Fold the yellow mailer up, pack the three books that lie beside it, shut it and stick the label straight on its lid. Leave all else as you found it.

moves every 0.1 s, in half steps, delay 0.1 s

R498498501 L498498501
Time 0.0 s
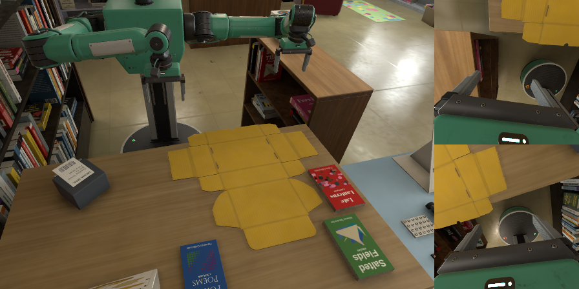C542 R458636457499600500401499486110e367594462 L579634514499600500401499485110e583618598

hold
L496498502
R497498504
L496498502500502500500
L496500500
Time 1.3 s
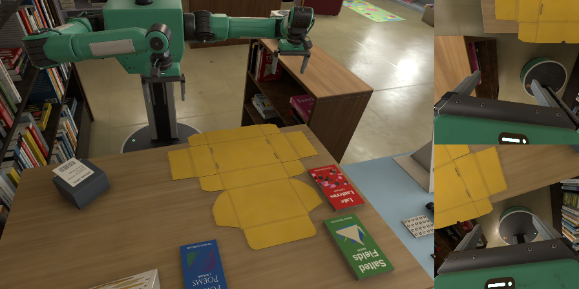C542 R458636457499600500401499486110e367594462 L576636512497600499400497492110e584620596

L488502494499508503500e501502493
L488504493501508502500e502502490
L488504493500508500500e502500490
L486502494498510501500e501504493
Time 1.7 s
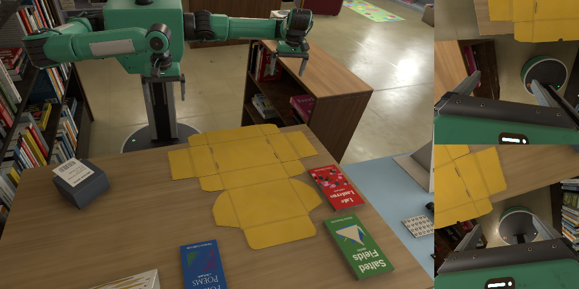C542 R458636457499600500401499486110e367594462 L574637510496600499400496498110e584621594

L485502492498510501500e501504488
L485502492499510503500e502504490
L482504491499510503500e502502490
L482504491498510501500e502502490
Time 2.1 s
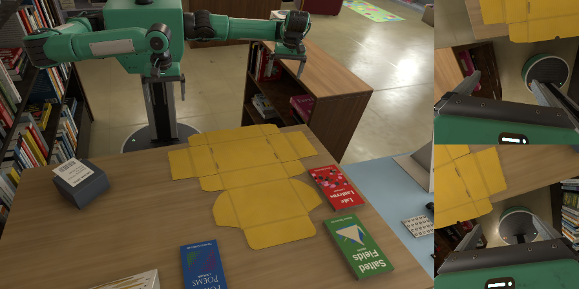C542 R458636457499600500401499486110e367594462 L572638508495600499400495505110e584622593

L482502491498512501500e502500490
L482502491498512501500e501500484
L482500491498512501500e501500484
L482500491498514501500e501498484
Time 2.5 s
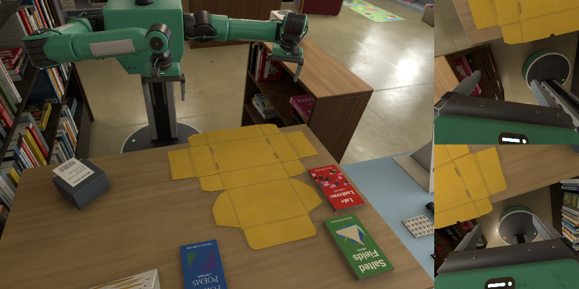C542 R458636457499600500401499486110e367594462 L568639506494600498401494513110e584623590

L481502489498514501500e502496486
L481502489498512501500e502494486
L480500492498514501500e502494490
L480498492498514501500e502496490
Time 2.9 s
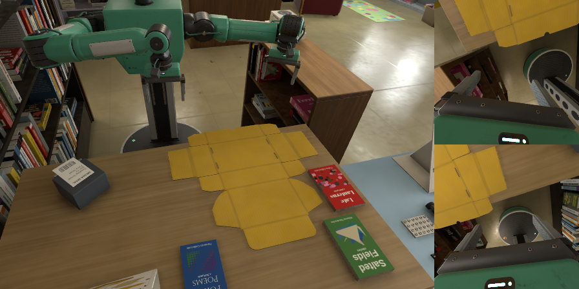C542 R458636457499600500401499486110e367594462 L564640503493600498403493525110e585622587

L480498492500514500500e502494486
L481498493500514500500e501490484
L483498493497514499500e501494488
L483498493497512499500e501494488
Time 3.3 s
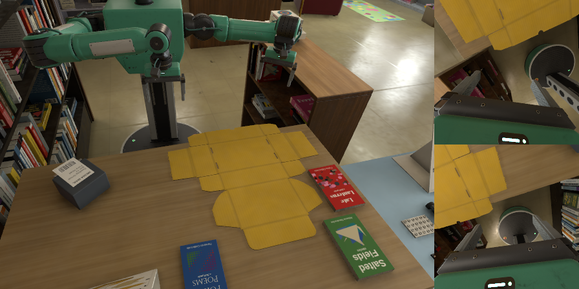C542 R458636457499600500401499486110e367594462 L560640500493600499407494535110e585621584

L482498495499512498500e502492490
L483496497499514498500e501494488
L484498494499514498500e502498486
L484498494500514500500e502494486
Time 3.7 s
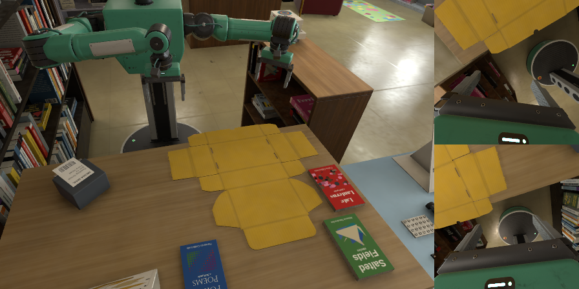C542 R458636457499600500401499486110e367594462 L557640499494600498410495543110e585620583

L485496496500512500500e502498490
L486496498499512498500e502496490
L486496498499512498500e503494492
L488496497499512498500e502496490
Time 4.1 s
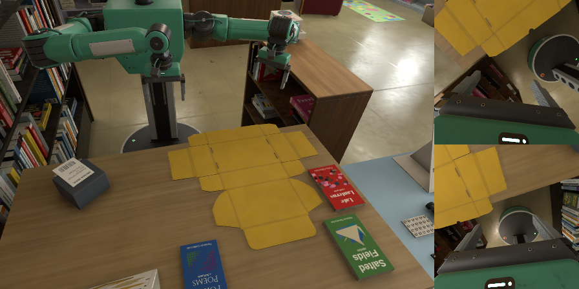C542 R459636457499600500401499486110e367594462 L554640498494600499415496552110e585618581

L488496499499512498500e503494492
L488496499499512498500e503494492
L489496501499510498500e501492493
L489496501499510498500e502492495
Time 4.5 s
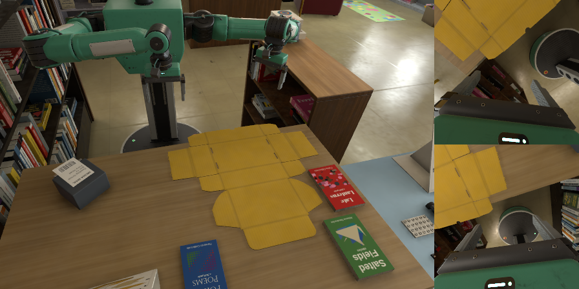C542 R458636457499600500401499486110e367594462 L552639497496600499420497560110e586616580

Re503500501 L492496502499510498500e500490496
L492496502499510498500e502492495
L492496502499508498500e501494493
Re503498501 L493498503502508499500e500490496
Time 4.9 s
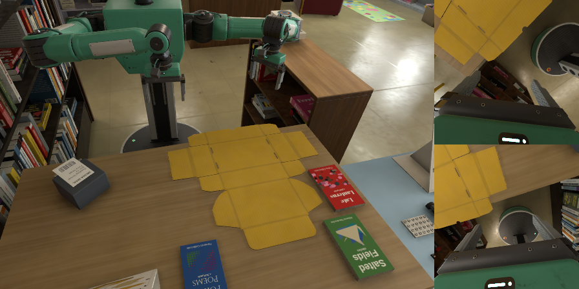C542 R458636457499600500401499486110e367593462 L551639497497600499424499565110e586614579

L493496503502508499500e500492496
Re503502501 L495494503499508498500e499492498
L495498503499508498500e499494498
L495496504499508498500e498496501
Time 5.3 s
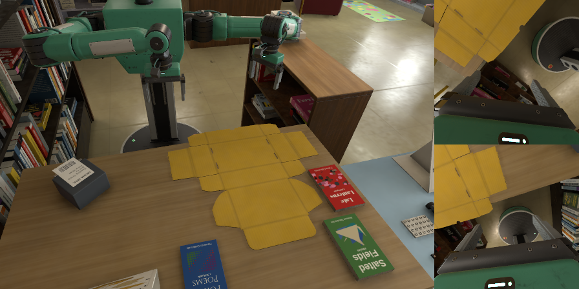C542 R458636457499600500401499486110e367593462 L550639497498600499429499570110e586612579

L495498504500506500500e498494501
Re502508499 L495498504500506500500e498494501
L495498504499506498500e497494499
L495496504501504497500e498496496
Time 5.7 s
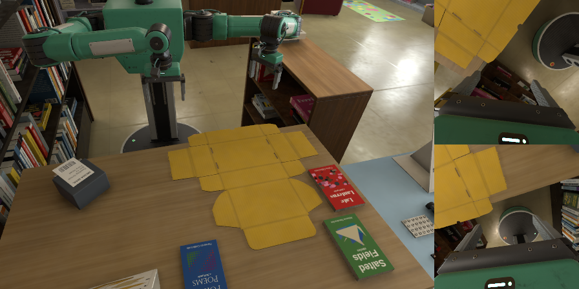C542 R458636457499600500401499486110e367593462 L549639497498600500432499574110e586611580

L495498504502504499500e497494499
L497498504500504500500e500496500
L497498504500504500500e498496501
L497498504500504500500e498496501
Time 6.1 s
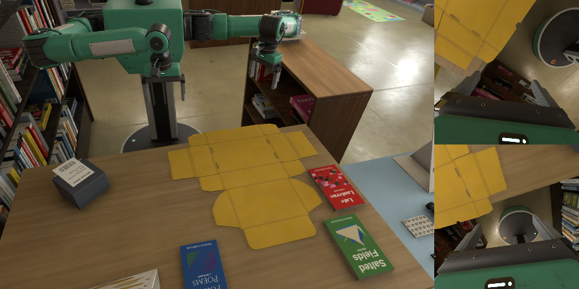C542 R458636457499600500401499486110e367593462 L549639498499600500435500576110e585610580

L496496502500504500500e500496500
L497498504e499496498
L497498504499502498500e499498498
L497498504499502498500e497496499
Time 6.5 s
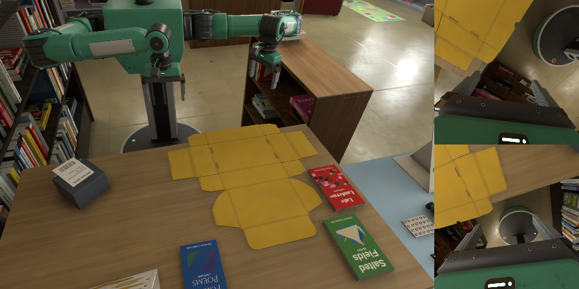C542 R458636457499600500401499486110e367593462 L549639498499600500437499577110e585609580

L497498504500502500500
L496496502500502500500
L496498502
hold
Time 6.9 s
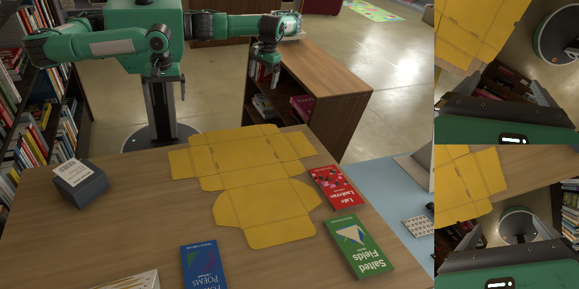C542 R459636457499600500401499486110e367593462 L549639499500600500438500579110e585609581

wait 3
L497496504
hold
L497496504
hold
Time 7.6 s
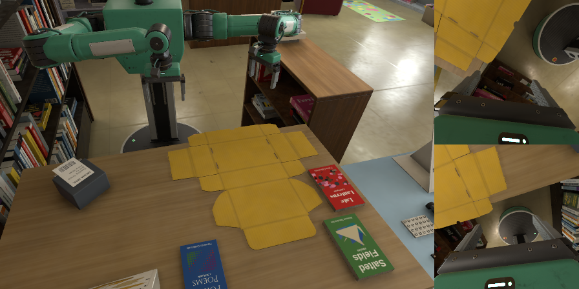C542 R458636457499600500401499486110e367594462 L549638499500600500438500578110e585609581

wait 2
B501505501
B502516504
L501500502 B503529508
B505541512
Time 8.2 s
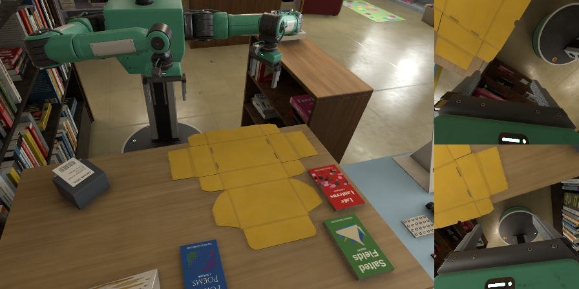C542 R461636457500600500401500486110e370593462 L551638499501600500438500578110e588609582

B506550514
B507557516
B507560517
B507561517
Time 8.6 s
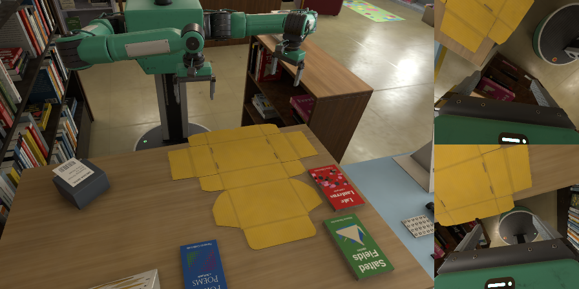C542 R488636459499600500402499482110e396594461 L576639506500600500434500576110e609609589

B507558516
B506552515
B505543513
B504532509
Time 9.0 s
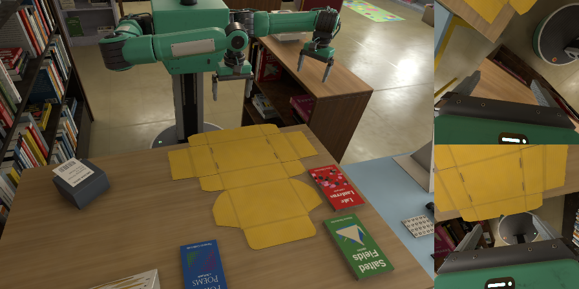C542 R520636464499600500403499477110e427593460 L605639514500600500431500572110e634609599

B503520506
hold
hold
hold
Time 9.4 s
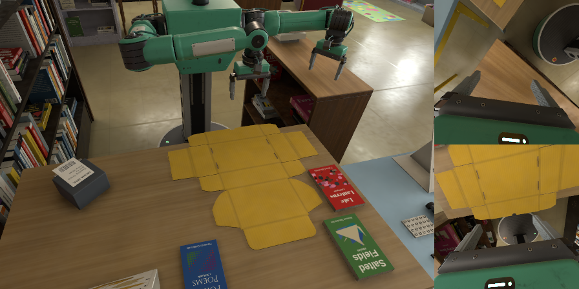C542 R532636466499600500403499475110e439594460 L616639518500600500429500571110e643608603

hold
hold
R494518487 L466516485496508497494
R484536472500500500497 L428530466494514496488
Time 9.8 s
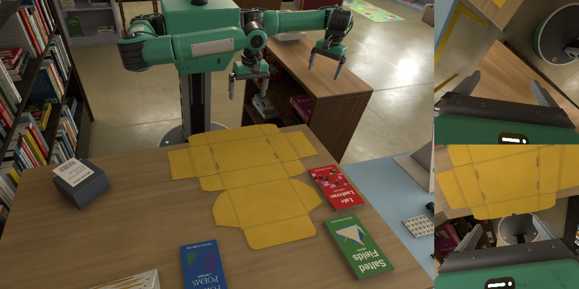C542 R531636466499600500403499475110e439594460 L616639518500600500429500571110e643609604

R480544463 L410536457493518495500
R484542463 L414536459491518495495
R487542468 L417538462492518497500
R487542468 L417538462492516497494e497478424
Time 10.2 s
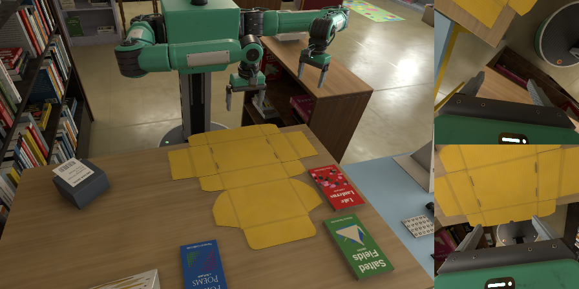C542 R528645458499600500403499475107e436599459 L599646510503600495439506579093e644606592

R484544468 L415536461492516497500
R484542466499500498497 L416534458491518495494
R486540467 L416538458491518495500
R486542467 L417538460492518497494
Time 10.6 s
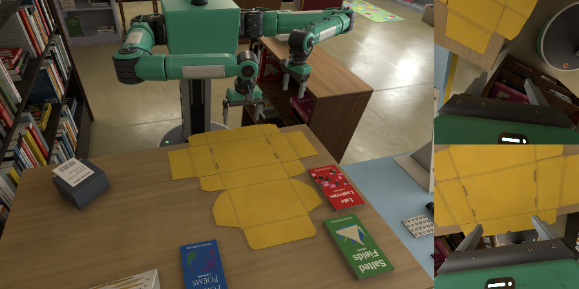C542 R525656450500600500403500475107e432606458 L579656500506599488451513586081e641601570

R486544467 L417536462492518497500e473494402
R484544468 L417536460491516495495e470494401
R484542468500500500496 L415536461491516495500e462500398
R484542468500500500496 L417536460492518497494e458508403
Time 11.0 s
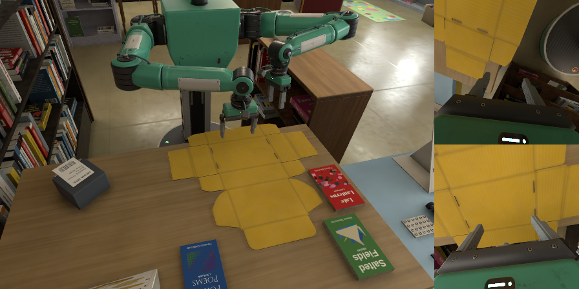C542 R522666443500600500403500475102e430611457 L561665491507598482463520591070e634600548

R486542467 L417536460492518497500e449512403
R487538468 L422534462492516497500e446512411
R491524482 L449520478495510498500
L481504493
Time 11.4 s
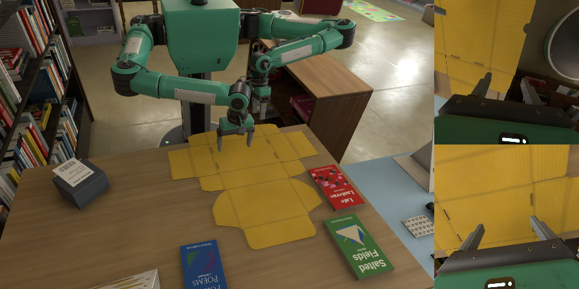C542 R520674436499600501403500475100e430615457 L546672484507597476474525593064e626602533

R499496503 L499498503
hold
hold
hold
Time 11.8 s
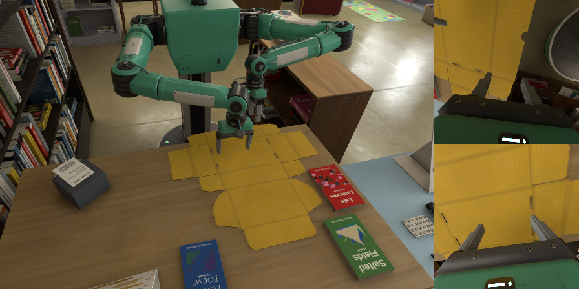C542 R520675436499600500403500475100e429615457 L543673483506597475475526593064e625602531

R497498504 L500498500
R497496504
hold
hold
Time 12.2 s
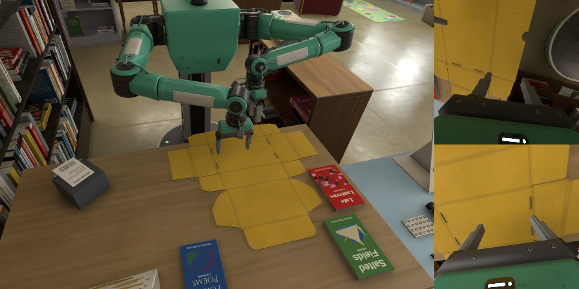C542 R519675436499600500403500475100e429615457 L544673483506597475475525594064e625602531

hold
R497532504 L497516499488500497500
R498562505 L496534497477500493500
R500562504 L496540497476500492500
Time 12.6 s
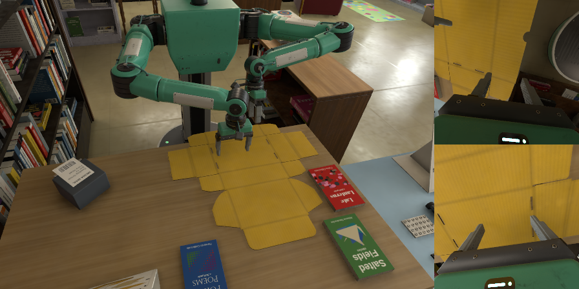C542 R519682436499600500403499475100e429619457 L543677482508594467476534591064e625605530

R501542502 L496536497477500493500
R498534501 L497534499478500495500
R496536502 L500534496482500495500
R496538502 L504522485489500496500
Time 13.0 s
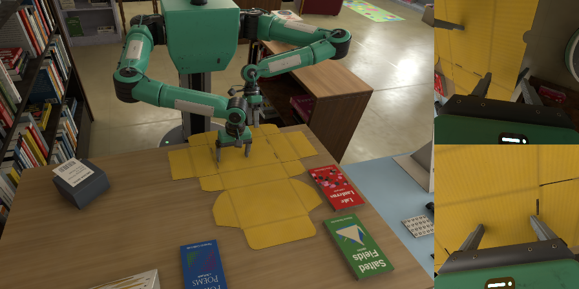C542 R519686436500600500403500475100e430621458 L543683482512588454477547585064e624610529

R496540502 L506506475
L506484480
L504466485e502472504
L505454487
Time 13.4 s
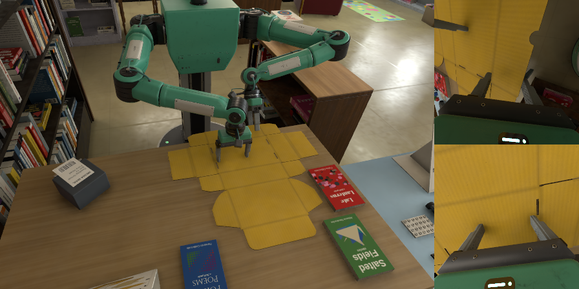C542 R519686436500600500403500475100e430621458 L544683478512587452478550584065e624612528

L507450477500500500500
L510448462503500501500
L514448447505500502500
L516458437510500502500
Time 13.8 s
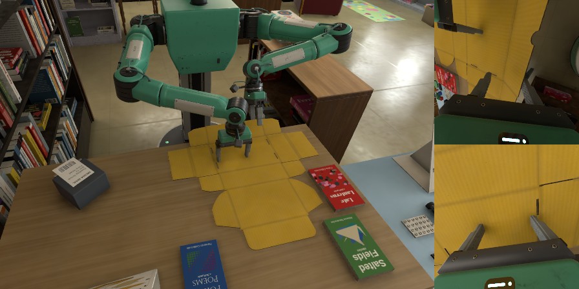C542 R520686436500600499403500475100e430621458 L546672472511588455478547586065e624603530

L519472433513500505500
L518488431518500505500
L518502431520500506500e482492477
L517520434523500507500
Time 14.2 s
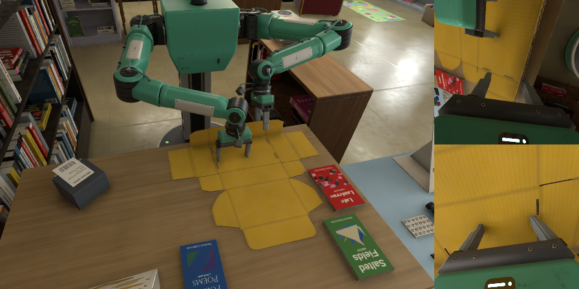C542 R520686436500600499403500475100e430621458 L549668461509593465477536590065e623601528

L517534439520500506500
L513548449518500505500
L511554459515500504500
L507540477510500502500
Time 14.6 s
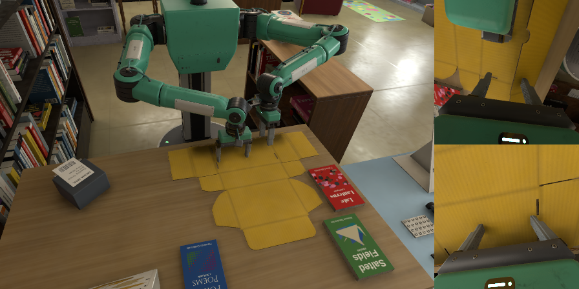C542 R520686436500600499403500475100e430621458 L552675449504598483476518595066e617605521

L506528488
L509504518503498501500
L514484547508498503500
L526486563512500503500
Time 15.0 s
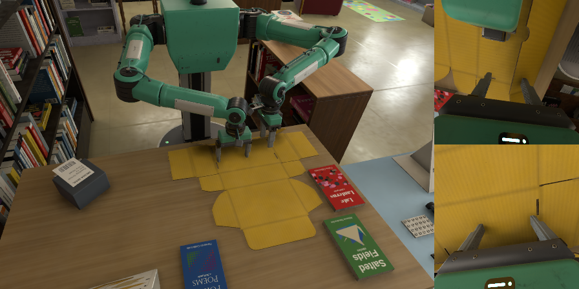C542 R520686436500600500403500475100e430621458 L552675451503599488475512596064e617605521

L538500566512500503500e539494548
L548520563512500503500e537502549
L551532555512500503500
L551536529
